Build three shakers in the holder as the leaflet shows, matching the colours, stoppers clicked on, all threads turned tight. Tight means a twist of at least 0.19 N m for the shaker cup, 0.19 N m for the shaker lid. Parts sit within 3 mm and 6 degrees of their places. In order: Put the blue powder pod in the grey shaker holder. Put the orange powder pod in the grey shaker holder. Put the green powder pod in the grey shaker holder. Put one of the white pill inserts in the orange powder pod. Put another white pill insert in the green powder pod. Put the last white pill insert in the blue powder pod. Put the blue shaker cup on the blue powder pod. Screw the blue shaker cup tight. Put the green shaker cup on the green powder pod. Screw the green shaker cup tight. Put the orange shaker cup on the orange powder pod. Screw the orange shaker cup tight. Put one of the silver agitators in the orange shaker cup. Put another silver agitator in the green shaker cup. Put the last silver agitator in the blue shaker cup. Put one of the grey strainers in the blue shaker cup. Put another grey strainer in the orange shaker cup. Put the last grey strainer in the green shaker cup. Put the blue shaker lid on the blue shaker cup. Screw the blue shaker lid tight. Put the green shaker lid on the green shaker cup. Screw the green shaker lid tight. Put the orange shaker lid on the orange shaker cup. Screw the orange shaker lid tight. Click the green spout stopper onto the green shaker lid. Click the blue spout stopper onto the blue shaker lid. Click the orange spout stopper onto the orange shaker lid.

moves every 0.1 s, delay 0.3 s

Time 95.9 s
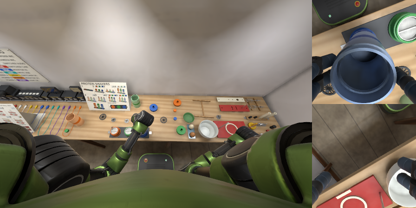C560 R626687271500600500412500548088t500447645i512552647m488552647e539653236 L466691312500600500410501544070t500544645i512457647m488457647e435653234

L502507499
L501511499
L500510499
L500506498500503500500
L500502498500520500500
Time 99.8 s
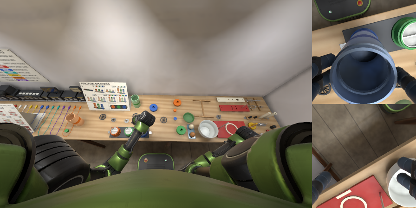C560 R626687271500600500412500548088t500447645i512552647m488552647e539653236 L467695312500600500409500541072t500545646i512456647m488456647e434653233

L499500498501570499500m500516498
L499500499502563499500
L500500499502554499500
L500500500501541499500
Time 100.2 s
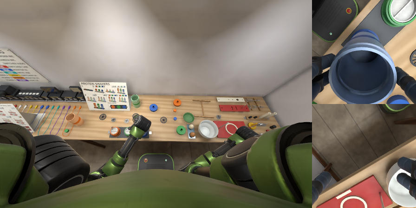C560 R626686271500600500412500548088t500447645i512552647m488552647e540653236 L467695312500600498455501590070t500544645i512456647m488457647e429651223

L500499500501528499500t500486499i500511499m500512499
L500499500501516499500t500495500i500504500m500505500
L500499499500507499500t500501500i500499500m500499500
L499499499500501500500t500502500i500498500m500498500
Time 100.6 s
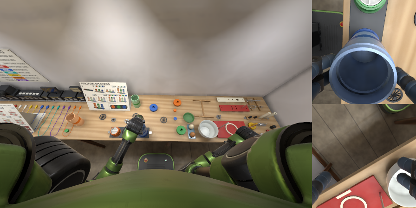C560 R626686271500600500412500548088t500447645i512552647m488552647e540653237 L467695312500600500510501599070t500544645i512457647m488457647e429649217

L499500499500496500500t500503500i500497500m500497500
L499500499500480500500t500503500i500496500m500496500
L500500499500459500500t500506500i500494500m500494500
L500500500500442500500
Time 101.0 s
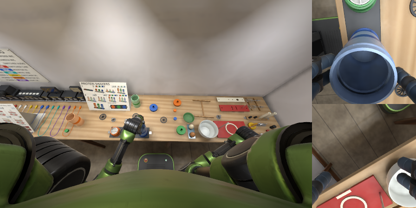C560 R626686271500600500412500548088t500447645i512552647m488552647e540653236 L467695312500600500519500598075t500547645i512455647m488455647e429649216

L501499501500432500500t500503500i500497500
L500499501501427501500
L501499501501426501500
L500499501501432501500
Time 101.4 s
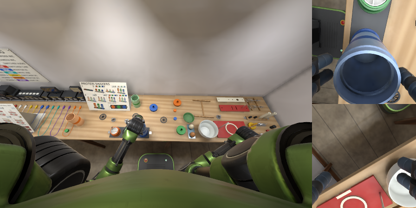C560 R626686272500600500412500548088t500447645i512552647m488552647e540653237 L466695312500600499478501598086t500552645i512449647m488450647e428650222

L500499501500442501500t500497500i500502500m500502500
L500499500500460501500t500489500i500510500m500510500
Lt500488500i500512500m500512500
L499499499499492501500t500489500i500512500m500512500
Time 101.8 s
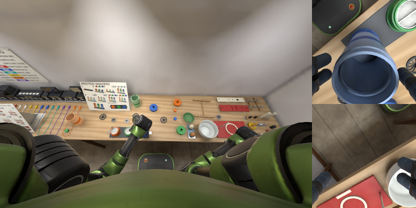C560 R626686271500600500412500548088t500447645i512552647m488552647e539653236 L467695312501600500417501556086t500552645i512449647m488449647e434653232

L499499499499500500500t500498500i500499500m500499500
L499499499500518500500t500491500i500504500m500503500
L500500498500539500500t500485498i500509499m500508499
L500500498500557500500t500484498i500512499m500511499
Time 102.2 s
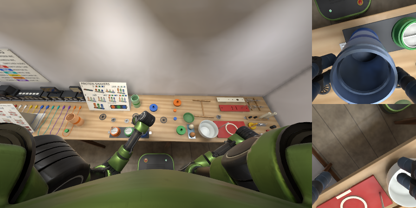C560 R626687271500600500412500548088t500447645i512552647m488552647e539653236 L467695312500600500405500532072t500545645i512456647m488457647e436653235

L499500498500566500500t500482497i500516498m500515498
L499500498501569500500t500483498
L499500498501570499500
L499499499501564499500
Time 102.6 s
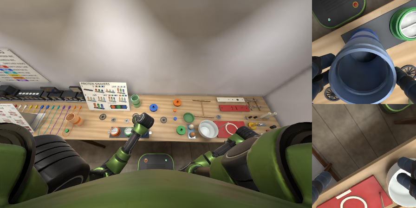C560 R626687271500600500412500548088t500447645i512552647m488552647e540653236 L467695312500600499431501573070t500543645i512455647m488456647e431652229

L499499499501555499500
L500499499502541499500
L500499499501529499500t500485498i500513499m500512499
L500499499501517499500t500494500i500505500m500505500
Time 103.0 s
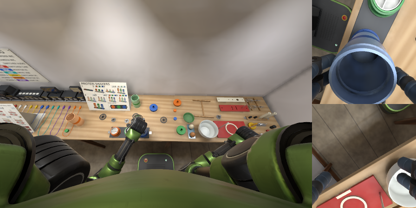C560 R626686271500600500412500548088t500447645i512552647m488552647e540653236 L467695312499600499487501599070t500543645i512456647m488457647e428650219

L499499500500508499500t500501500i500499500m500499500
L500499500500502499500t500502500i500498500m500498500
L500499500500497500500t500503500i500497500m500497500
L500500499500481500500t500503500i500496500m500496500
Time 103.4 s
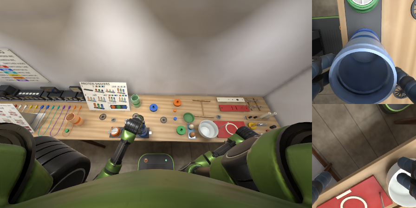C560 R626686271500600500412500548088t500447645i512552647m488552647e540653236 L467695312500600500519500598071t500544645i512456647m488456647e429649216

L500500499499461500500t500507500i500494500m500494500
L500500499499443500500i500496500
L500499500500433500500t500504500m500497500
L500499501501428501500
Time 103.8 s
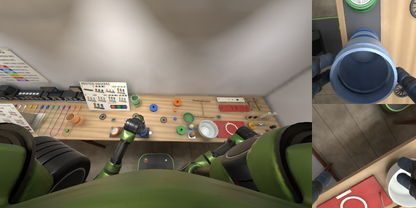C560 R626686271500600500412500548088t500447645i512552647m488552647e540653236 L467695312500600500511500599078t500548645i512452647m488453647e428649217

L500499501501426501500
L500499501501431501500
L500499501500440501500t500497501i500501500m500501500
L500499500500458502500t500489501i500510500m500510500
